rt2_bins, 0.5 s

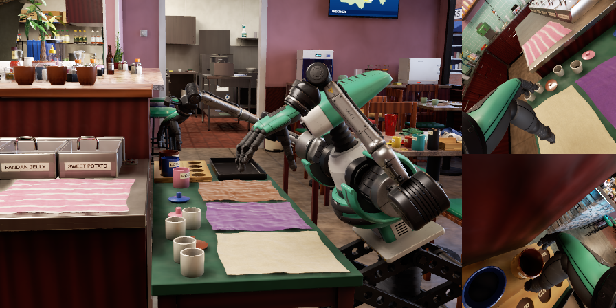R 675 -436 106, 1 2 -100, 63 -77 -1, 83, tips 15 -3 125, 24 96 125, 6 96 125, -10 41 65, -21 40 58. L 479 357 195, 1 0 -100, -100 0 -1, 96, tips 15 12 123, 21 -106 124, 4 -106 125, -13 -107 122, -28 -104 102. Base. Camera 717 1493 432, -13 -97 -18, -99 13 2

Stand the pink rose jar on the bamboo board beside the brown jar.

0 115 192 135 128 129 162 35 128 128 128 128 128 128 128 128 128 128 127 128 128 128 129 128 128 128 128 128 128 0 128 128 128 128 128 128 128 128 128 128 128 128 128 128 128 128 128 128
